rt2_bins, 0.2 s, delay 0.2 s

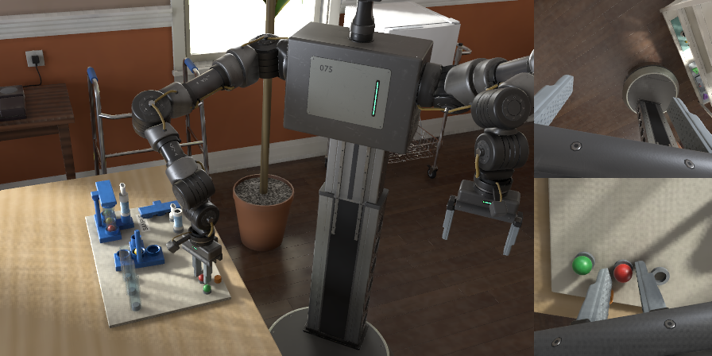R 472 -259 31, 0 0 -100, -34 -94 0, 29. L 489 393 378, 0 0 -100, 0 -100 0, 110. Base. Camera 1552 353 1091, -79 -32 -52, -39 92 4

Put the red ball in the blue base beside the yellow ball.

0 128 128 128 128 128 128 211 128 128 128 128 128 128 0 128 128 128
